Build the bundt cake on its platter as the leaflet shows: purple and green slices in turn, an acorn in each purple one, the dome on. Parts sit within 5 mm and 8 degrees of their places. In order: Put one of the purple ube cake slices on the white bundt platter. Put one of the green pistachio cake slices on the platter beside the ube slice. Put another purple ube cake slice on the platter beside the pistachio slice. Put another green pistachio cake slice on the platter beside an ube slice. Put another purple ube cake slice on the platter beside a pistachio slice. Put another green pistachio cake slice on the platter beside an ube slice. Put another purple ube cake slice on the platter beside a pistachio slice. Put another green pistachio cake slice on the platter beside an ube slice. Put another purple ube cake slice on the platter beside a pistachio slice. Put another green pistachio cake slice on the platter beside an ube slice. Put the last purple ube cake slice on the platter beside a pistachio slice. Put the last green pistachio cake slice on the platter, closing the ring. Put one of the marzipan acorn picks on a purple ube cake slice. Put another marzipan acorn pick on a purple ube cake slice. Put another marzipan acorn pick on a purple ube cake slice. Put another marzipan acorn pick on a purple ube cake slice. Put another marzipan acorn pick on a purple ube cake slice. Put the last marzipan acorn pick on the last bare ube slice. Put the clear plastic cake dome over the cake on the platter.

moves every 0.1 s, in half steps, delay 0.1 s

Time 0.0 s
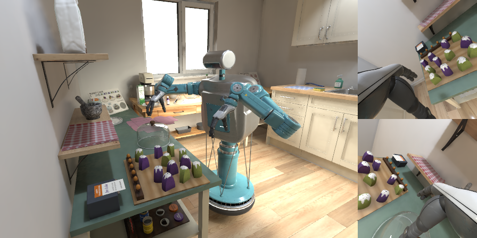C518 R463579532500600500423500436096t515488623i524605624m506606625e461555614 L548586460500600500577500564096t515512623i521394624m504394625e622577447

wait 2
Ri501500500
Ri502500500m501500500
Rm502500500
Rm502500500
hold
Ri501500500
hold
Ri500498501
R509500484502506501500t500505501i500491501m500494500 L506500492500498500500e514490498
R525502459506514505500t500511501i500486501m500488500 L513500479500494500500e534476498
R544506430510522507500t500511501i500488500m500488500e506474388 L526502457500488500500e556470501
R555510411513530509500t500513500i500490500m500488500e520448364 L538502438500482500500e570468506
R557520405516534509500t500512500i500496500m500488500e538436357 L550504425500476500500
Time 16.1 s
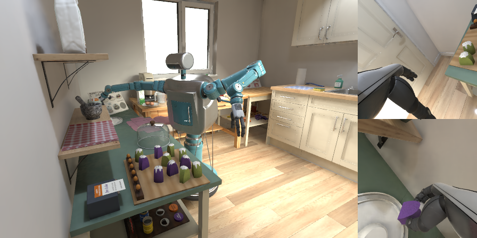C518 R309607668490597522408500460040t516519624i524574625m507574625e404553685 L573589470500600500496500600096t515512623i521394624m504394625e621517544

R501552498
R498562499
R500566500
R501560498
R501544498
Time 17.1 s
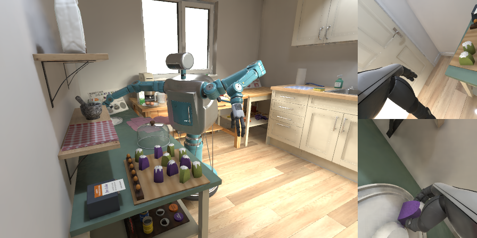C518 R309627667490597522408500460043t516518625i524575625m507575625e401555681 L573589470500600500496500600096t515512623i521394624m504394625e621517544

Rt500498500i500502500m500502500
Rt500495500i500506500m500506500
Rt500494500
Rt500496500
hold
R500498500t500496500i500501500m500502500
R500478500t500494500i500503500m500503500
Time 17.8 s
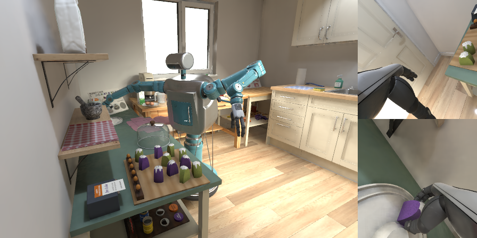C518 R309628667490597522408500460053t515513625i524582625m507582625e401555681 L573589470500600500496500600096t515512623i521394624m504394625e621517544

R504454501501498498500t500494500
R521432498t500498500
R544424500500496500500
R578446495502492501500t500501500
R607478489502486501500t500501500e585530577
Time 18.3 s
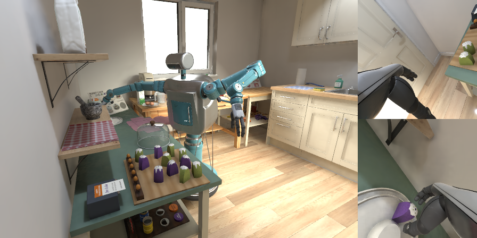C518 R314615667490597522409501458061t515508625i524584625m507584625e407554689 L573589470500600500496500600096t515512623i521394624m504394625e621517544

R619496476500484500500e582532570
R620502461500482497500e575526553
R615502448501482498500
R611502437501480498500
R603504427500480497500e534504518
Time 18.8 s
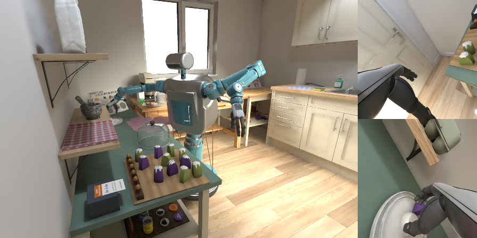C518 R343611660485596522416500446061t515509625i524585625m507584625e428561706 L573589470500600500496500600096t515512623i521394624m504394625e621516544

R596504417500480497500e515508506
R586504407501478498500e496502499
R576502400501478498500e472494487
R564502393500480497500e446490473
R553504387500482497500e430484456
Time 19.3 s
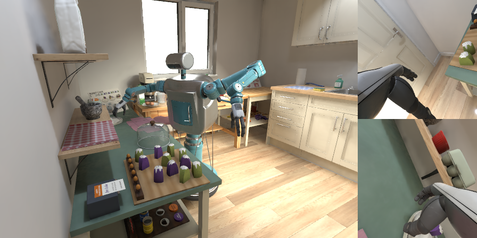C518 R369612634481596520429501429061t515509625i524585625m507584625e426561705 L573589470500600500496500600096t515512623i521394624m504394625e621517544

R545502384500482500500e417478441
R541502384500482500500e410474424
R535500382500482500500
R533502380500484500500
R533502380500484500500
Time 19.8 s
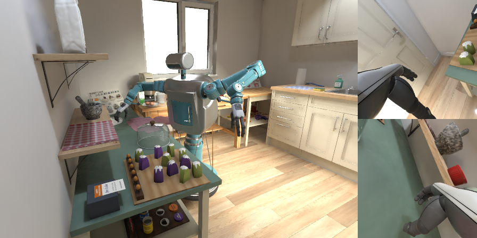C518 R379612606478596517440501420061t515509625i524585625m507584625e407555690 L573589470500600500496500600096t515512623i521394624m504394625e621517544

R533500380499484502500
R537500381499484502500e449468373
R541500384500486500500
R544500386502486501500
R550502388499486502500
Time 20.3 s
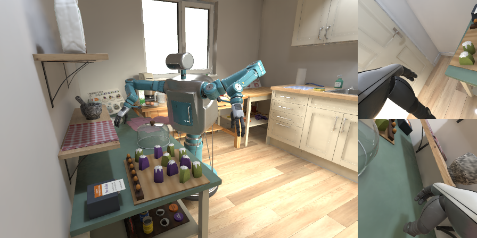C518 R389612574475596515452501412061t515509625i524585625m507584625e391546656 L573589470500600500496500600096t515512623i521394624m504394625e621517544

R554500389499486502500
R558500391499486502500e510492381
R562500395499486502500e521492384
R564500396499488502500e529496390
R567500395500488500500e536504393
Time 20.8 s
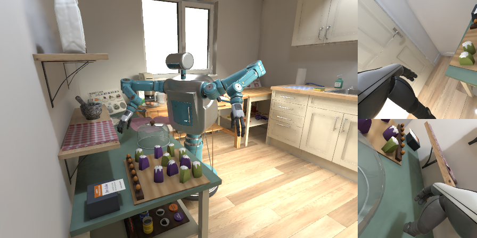C518 R404612544472595512463501407061t515509625i524585625m507584625e392544623 L573589470500600500496500600096t515512623i521394624m504394625e621517544

R567500395500488500500e544506399
R566500397499488502500e551508403
R566500397499488502500e560510408
R564502396499488502500e567514412
R562500395499490502500e575516418
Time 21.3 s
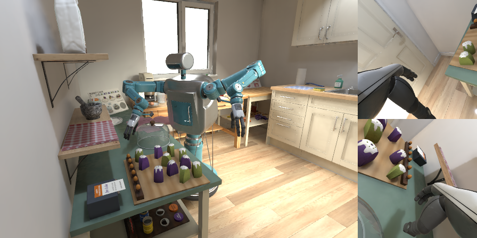C518 R423613513470595510474502403061t515509625i524585625m507584625e409546590 L573589470500600500496500600096t515512623i521394624m504394625e621516544

R563500397499490502500e581520423
R561502403496490502500e583528434
R550506428497492500500e566538454
R535510456499494502500e546538471
R518510479e524530488
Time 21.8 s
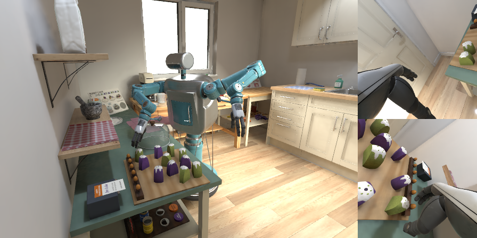C518 R438613490469595507481501402061t515509625i524585625m507584625e426552576 L573589470500600500496500600096t515512623i521394624m504394625e621516544

R507506490e510518497
R501502496
hold
R500500500
hold
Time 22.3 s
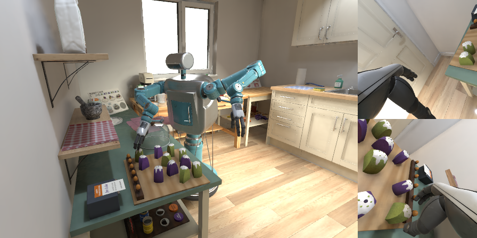C518 R441615487468595507483501402061t515509625i524585625m507584625e430557574 L573589470500600500496500600096t515512623i521394624m504394625e621517544

hold
hold
R497504498
R494510495497500500500e498518503
R495520496e499532504
R497532500e502540504
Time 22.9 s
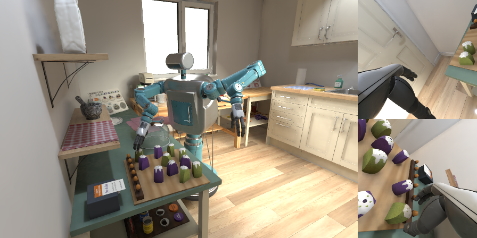C518 R440616487468595505483500402061t515509625i524585625m507584625e430560574 L573589470500600500496500600096t515512623i521394624m504394625e621517544

R500546500e508544503
R502554501t500502500i500497500m500497500
R500546500t500505500i500495500m500495500
R500530500m500495500
R500514500t500504500i500495500m500495500
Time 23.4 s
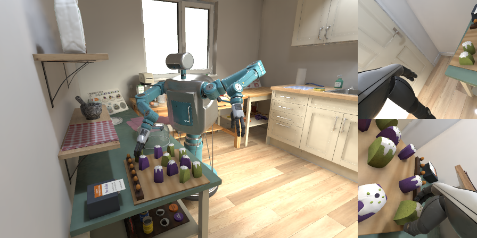C518 R440627487468595505483500402057t515511625i524582625m507582626e432568575 L573589470500600500496500600096t515512623i521394624m504394625e621517544

Rt500504500i500495500m500495500
Rt500504500i500495500m500495500
R500500500t499500500i500499500m500499500
Rt500504499i499499499m500499499
Rt501509499i499497500m500497499
Rt501511499i499496500m499496499
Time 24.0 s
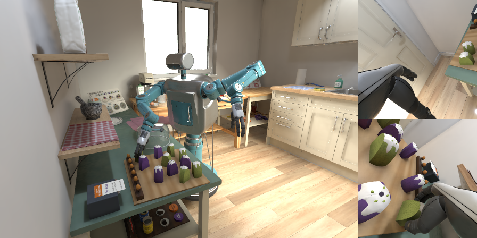C518 R440629487468595505483500402048t515514624i524578625m507577625e432569575 L573589470500600500496500600096t515512623i521394624m504394625e621517544

Ri500495500m499495499
R500496500t501511499i500493499m500494499
R500476500m500493499
R496452505
R486428522500502500500
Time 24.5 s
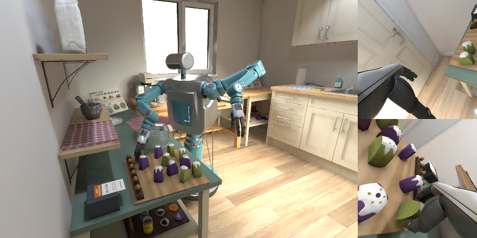C518 R440625487468595505483500402044t516516624i524576625m506575625e432568575 L573589470500600500496500600096t515512623i521394624m504394625e621517544

R475412544
R463424574501504498500e419456550
R455446599501506498500t500512498i499494499e410466568
R448470611503508500500e414480581
R445486616503508500500e421492588
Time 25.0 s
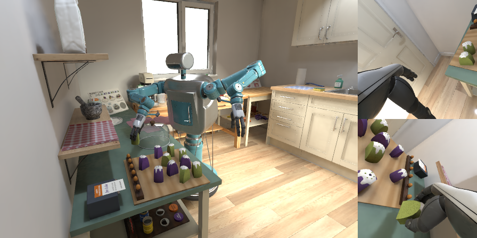C518 R430607508468595506479499402042t515518624i524575625m506574625e410558590 L573589470500600500496500600096t515512623i521394624m504394625e621516544

R442496616503508500500e427496596
R439500614503506500500m500494499e437498603
R436500612503506500500e446496607
R434500610502506501500e454496613
R431502608503508500500e463496622
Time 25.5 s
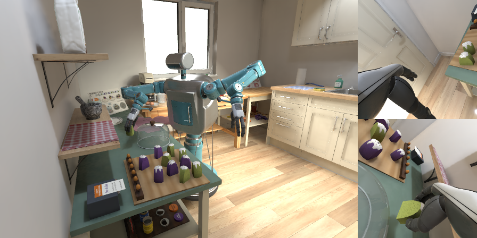C518 R413606538468595508473499404040t515518624i523574625m507573625e393557618 L573589470500600500496500600096t515512623i521394624m504394625e621517544

R428502608503508500500e475494625
R430502610e486494631
R434502610501506498500e499494633
R437502610501506498500e511490637
R442500613502506501500
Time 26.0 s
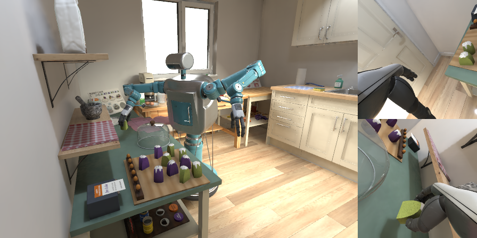C518 R396606564470595510468499405040t515518624i523574625m507573625e390556646 L572589470500600500496500600096t515512623i521394624m504394625e621517544

R446500614502506501500
R449500617500506500500
R455500619501508498500
R459500621501508498500
R460500619500508500500
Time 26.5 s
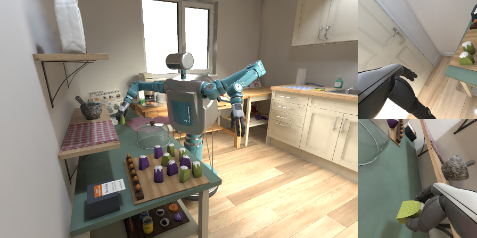C518 R382606599470595512462500407040t515518624i523574625m507573625e406552688 L573589470500600500496500600096t515512623i521394624m504394625e621517544

R459500621502508501500e590486591
R457500620502508501500t499510499i500495500e590488576
R454500617501508498500e585488563
R448500615501510498500e573486546
R440500612500512500500e556486531
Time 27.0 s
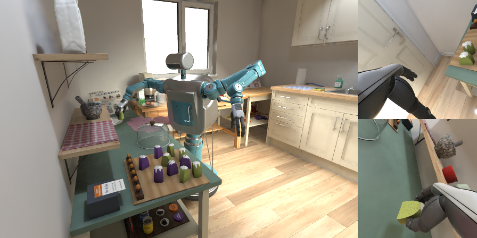C518 R369606631471595514455500410040t514518624i524573626m507573625e429548707 L573589470500600500496500600096t515512623i521394624m504394625e621517544

R432500606502512501500e536488519
R422500599502510501500e514492505
R411500588502510501500e489502495
R400498578502512501500e471512486
R392498560500512500500
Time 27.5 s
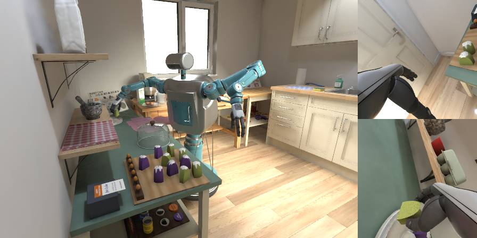C518 R350606654472595517447500415040t514518624i524573626m507573625e432547709 L572589470500600500496500600096t515512623i521394624m504394625e621517544

R383500538500510500500
R381500514502508501500
R388500497502506501500
R414500489
R444500489503502502500t502510498
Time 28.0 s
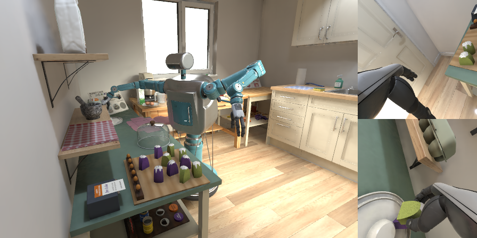C518 R320606661475595519441500419040t514518624i524573626m507573625e414551696 L573589470500600500496500600096t515512623i521394624m504394625e621516544

R470498490
R488500493
R497500498
R498500499
hold
hold
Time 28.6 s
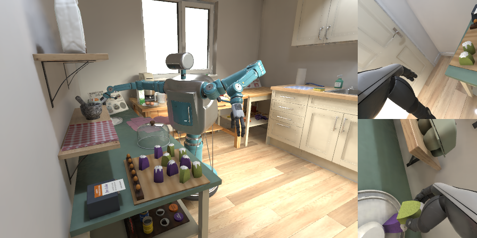C518 R314606660474594520440501420040t515518624i524573626m507573625e407552690 L573589470500600500496500600096t515512623i521394624m504394625e621516544

hold
R500516500496500499500
R498534499494498498500
R498552499496498499500
R500562500
R502564501
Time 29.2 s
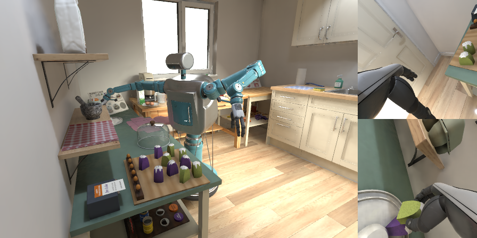C518 R314613659474595517441499419040t515518624i524573626m507573625e406553688 L573589470500600500496500600096t515512623i521394624m504394625e621516544

R500560503
R499546504
R500528503t500507499i500497499m500496499
R502514501t500502500i500499500m500499500
R500506500t500499500i500501500m500501500
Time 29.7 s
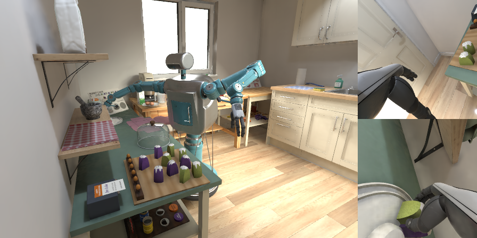C518 R314627660474595517441498419040t515518624i524573626m507573625e404555685 L572589470500600500496500600096t515512623i521394624m504394625e621516544

Rt500499500i500501500m500501500
Rt500498500i500502500m500502500
Rt500498500i500502500m500502500
Rt500495500i500507500m500507500
Rt500494500
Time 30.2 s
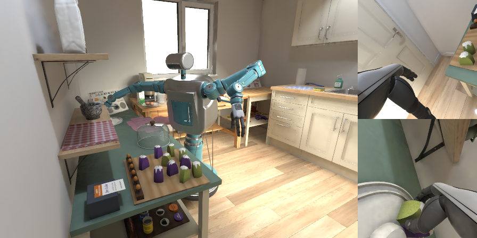C518 R314627660474595517441498419046t515515624i524577626m507576626e404555685 L573589470500600500496500600096t515512623i521394624m504394625e621516544

Rt500496500
R500496500t500499500i500501500
R500478500t500499500i500502500m500503500
R504454501
R527434507498496499500
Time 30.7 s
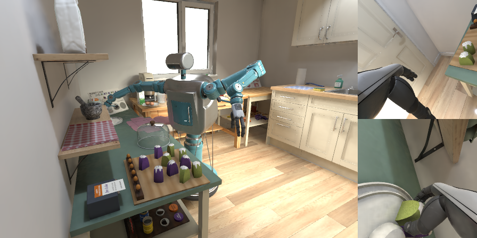C518 R314625660474595517441498419057t515511624i524582626m507582626e404555685 L573589470500600500496500600096t515512623i521394624m504394625e621516544

R554426515500490500500t500499500
R586446511500482500500e573486573
R612474500500474500500
R620494479500468500500
R618500460500464500500
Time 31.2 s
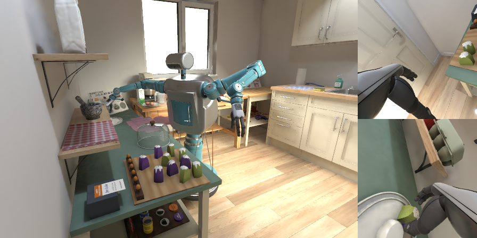C518 R331611661471595514452498413059t515510624i524584626m507584626e420550701 L573589470500600500496500600096t515512623i521394624m504394625e621516544

R613502441500462500500
R606504429501462498500
R597502418501462498500e520500510
R588502411498464499500
R579502402498464499500
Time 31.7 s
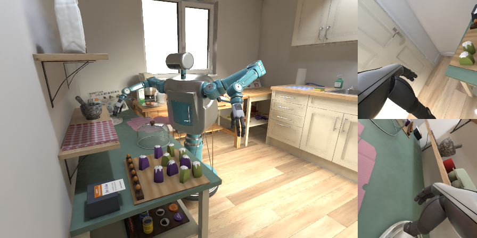C518 R360611645467594505483499401059t515509624i524584626m507584626e432548709 L573589470500600500496500600096t515512623i521394624m504394625e621516544

R573500397500466500500
R565500391500468500500
R556500387498470499500
R547500385497470500500
R542500385499472502500
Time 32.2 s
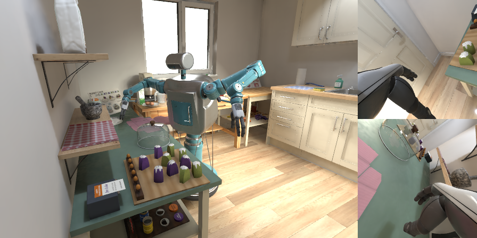C518 R378611617467594495513499401059t515509624i524584626m507584626e423548703 L573589470500600500496500600096t515512623i521394624m504394625e621516544

R541500384499472502500
R537500381499472502500
R535500382499474502500
R533498380499474502500
R535498382499472502500e442516390
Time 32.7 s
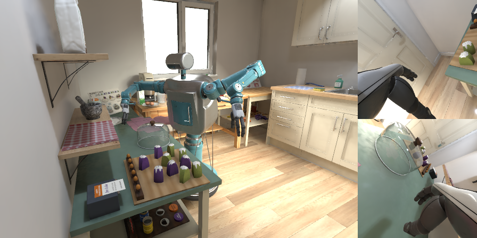C518 R389611585468594486538499408059t515509624i524584626m507584626e403554683 L573589470500600500496500600096t515512623i521394624m504394625e621516544

R535500382499472502500
R538498384499472502500
R544500386499470502500
R550498388497468500500
R558498391497466500500e494506386
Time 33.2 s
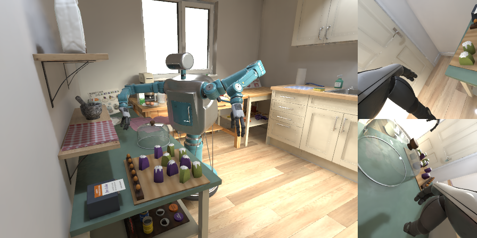C518 R399611553472593478561499421059t515509624i524584626m507584626e391558652 L573589470500600500496500600096t515512623i521394624m504394625e621517544

R565500401498464503500
R572500409498462503500
R578500421497462500500
R582498431497462500500
R587498442497462500500e527508418
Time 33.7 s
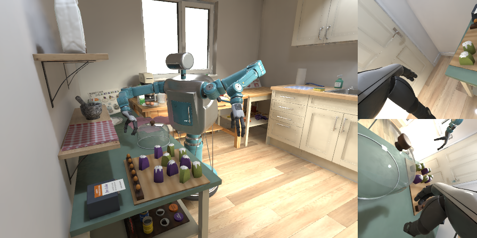C518 R418611527480593468584499446059t515509624i524584626m507584626e392561623 L573589470500600500496500600096t515512623i521394624m504394625e621516544

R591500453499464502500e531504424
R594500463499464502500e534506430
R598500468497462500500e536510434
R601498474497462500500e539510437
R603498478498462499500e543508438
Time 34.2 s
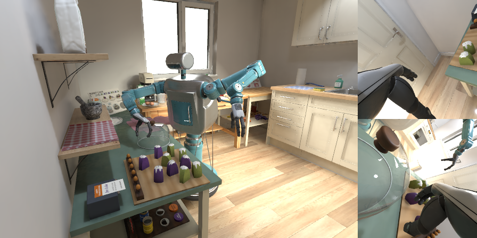C518 R446610514493592461598499482059t515509624i524584626m507584626e403564599 L573589470500600500496500600096t515512623i521394624m504394625e621516544

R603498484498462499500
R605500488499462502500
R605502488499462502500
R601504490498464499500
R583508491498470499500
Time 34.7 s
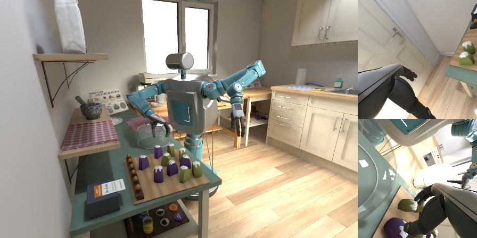C518 R475610510507591460598500518059t515509624i524584626m507584626e418566583 L573589470500600500496500600096t515512623i521394624m504394625e621516544

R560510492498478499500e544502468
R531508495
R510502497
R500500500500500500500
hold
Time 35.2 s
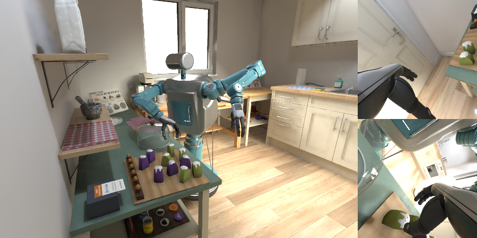C518 R486612509513591461595499530060t515509624i524584626m507584626e424567579 L573589470500600500496500600096t515512623i521394624m504394625e621516544

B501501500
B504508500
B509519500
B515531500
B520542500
